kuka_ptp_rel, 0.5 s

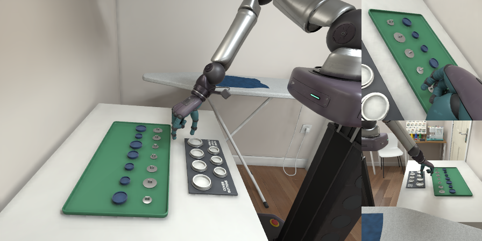R joints 60 70 40 114 9 -7 -88, 466 -61 69, -1 0 -100, 84 54 0, 39, tips 15 10 124, 15 84 126, 6 44 74, -10 41 66, -22 39 59. Torso joints 782. Camera 492 576 433, -2 -90 -44, -100 -2 8

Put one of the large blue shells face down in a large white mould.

PTP_REL {A1 -16.13, A2 2.38, A3 -5.86, A4 -22.27, A5 3.68, A6 11.41, A7 6.91}
GRIP(39.5)
